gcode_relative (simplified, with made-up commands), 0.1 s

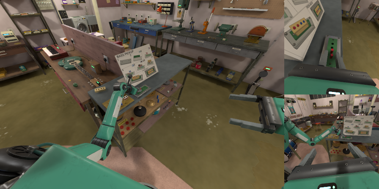R 475 -198 1156, 17 95 -26, 98 -15 10, 110. L 752 283 889, 75 -34 -57, -41 -91 0, 26. Base. Camera 134 28 1445, 69 25 -68, 34 -94 0

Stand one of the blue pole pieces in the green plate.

T2 G91 G1 X0.1 Y-0.7 Z1.5
